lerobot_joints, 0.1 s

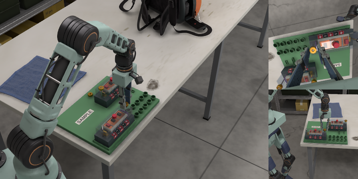R joints -11 33 17 102 -13 47 -83, 484 201 989, 0 0 -100, -89 -45 0, 28. Torso joints 422. Base. Camera -101 -791 2066, 40 64 -66, 84 -54 0
{"j1.pos": -10.9, "j2.pos": 32.8, "j3.pos": 17.0, "j4.pos": 101.7, "j5.pos": -12.7, "j6.pos": 47.4, "j7.pos": -83.0, "grip.pos": 21, "t1.pos": 422.3, "forward.pos": 0.0, "left.pos": 0.0, "turn_left.pos": 0.0}

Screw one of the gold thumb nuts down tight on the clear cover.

{"j1.pos": -5.8, "j2.pos": 33.9, "j3.pos": 23.7, "j4.pos": 101.8, "j5.pos": -17.9, "j6.pos": 47.9, "j7.pos": -106.2, "grip.pos": 21, "t1.pos": 422.4, "forward.pos": 0.2, "left.pos": 0.0, "turn_left.pos": 0.0}
